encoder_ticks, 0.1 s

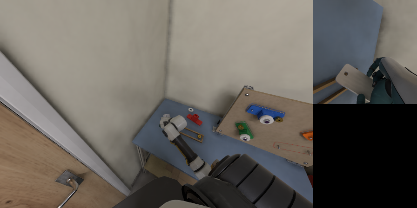R joints -6 20 115 12 -65 -70, 444 -363 909, 45 -63 -64, 53 76 -38, 28, tips 17 18 108, 16 76 108, 6 45 63, -10 43 56, -22 41 51. Torso joints 434. Base. Head -30 42. Camera 70 -44 1544, 64 -37 -67, -50 -87 0
1975,2278,3354,2181,1312,1253,28,17,18,108,16,76,108,6,45,63,-10,43,56,-22,41,51,434,0,0,2048,1708,2525

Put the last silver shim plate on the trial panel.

1968,2286,3360,2185,1316,1259,13,17,33,102,19,58,101,6,45,63,-10,43,56,-22,41,51,434,-18,-10,2009,1709,2525
